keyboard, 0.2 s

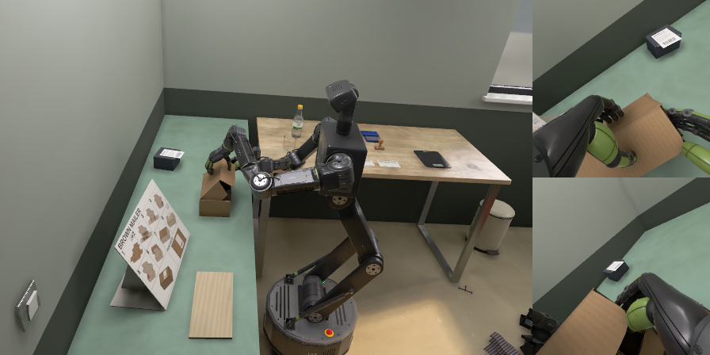R -125 1004 1787, -88 33 -33, -36 -1 93, 0, tips 14 38 123, 21 51 124, 3 50 125, -12 49 120, -25 50 109. L -132 957 1694, 17 98 14, 99 -17 1, 66, tips 14 -4 124, 21 -86 125, 4 -85 125, -13 -86 122, -28 -88 109. Base. Camera 1130, 5 50 86, 100 -9 0

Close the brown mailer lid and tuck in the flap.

R> d3 f2 w2 e1 thumb 2 -22 9 index 1 10 4 middle -1 9 5 ring 0 2 1 little 2 2 -1 L> x14 thumb 0 -2 0
